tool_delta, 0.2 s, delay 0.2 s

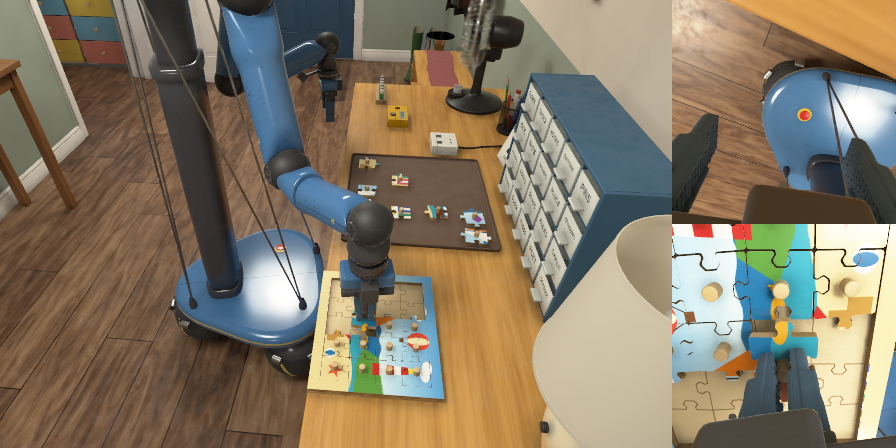R 58 694 563, 0 100 0, -100 0 -7, 11. L -23 697 1433, 0 100 0, 13 0 -99, 94. Base. Camera 750, 0 64 77, 100 0 0

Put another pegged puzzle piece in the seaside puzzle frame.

R501500503500500501489 L500500500 B500500500
